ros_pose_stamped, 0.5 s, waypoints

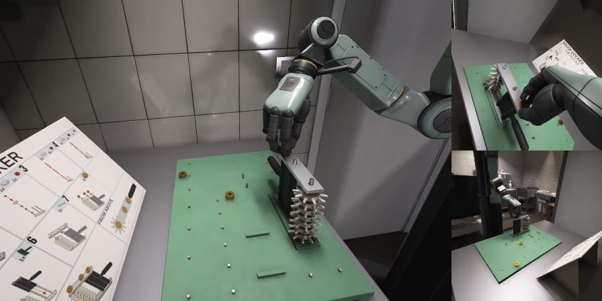R 489 18 190, -1 0 -100, 72 69 0, 18, tips 19 37 149, 31 74 150, 8 75 150, -14 49 77. Base. Camera 631 481 422, 2 -89 -46, -100 0 -4
pose: {position: {x: 0.4891, y: 0.0180, z: 0.1900}, orientation: {x: -0.391, y: -0.920, z: 0.001, w: 0.003}}
gripper: {position: 0.0182}
thumb: {thumb_x: 0.0191, thumb_y: 0.0372, thumb_z: 0.1485}
index: {index_x: 0.0309, index_y: 0.0743, index_z: 0.1498}
middle: {middle_x: 0.0082, middle_y: 0.0747, middle_z: 0.1499}
ring: {ring_x: -0.0135, ring_y: 0.0486, ring_z: 0.0774}
base: {forward: 0.0000, left: 0.0000, turn_left: 0.000}

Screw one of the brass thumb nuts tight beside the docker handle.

pose: {position: {x: 0.4887, y: 0.0182, z: 0.1898}, orientation: {x: -0.691, y: -0.723, z: 0.001, w: 0.000}}
gripper: {position: 0.0026}
thumb: {thumb_x: 0.0207, thumb_y: 0.0499, thumb_z: 0.1453}
index: {index_x: 0.0297, index_y: 0.0688, index_z: 0.1486}
middle: {middle_x: 0.0082, middle_y: 0.0680, middle_z: 0.1469}
ring: {ring_x: -0.0135, ring_y: 0.0496, ring_z: 0.0714}
base: {forward: 0.0001, left: 0.0000, turn_left: 0.000}
